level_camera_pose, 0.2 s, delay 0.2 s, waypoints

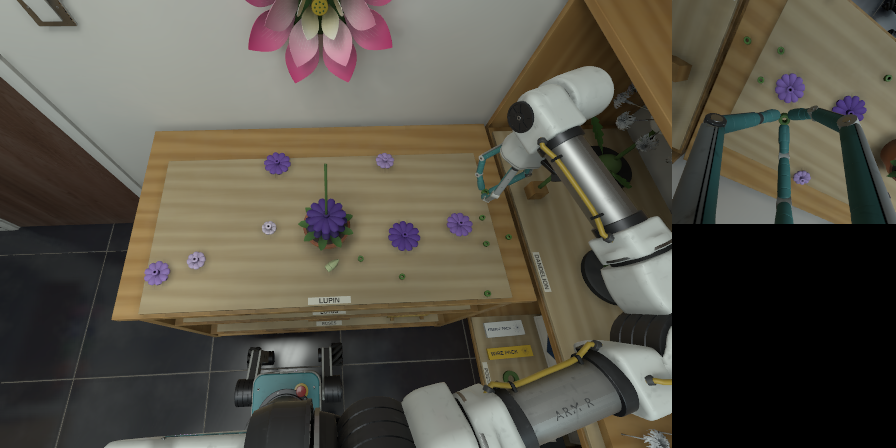R 376 649 378, 0 100 1, -100 0 -8, 12, tips 0 -12 199, 11 6 199, -11 6 199. Base. Camera 1587, 2 91 40, 100 -2 0
R594662344500600501400500492012t500500500i500500500m500500500 B500500500

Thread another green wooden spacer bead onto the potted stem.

R570642342500600501400500495000t500503500i496498499m505497499
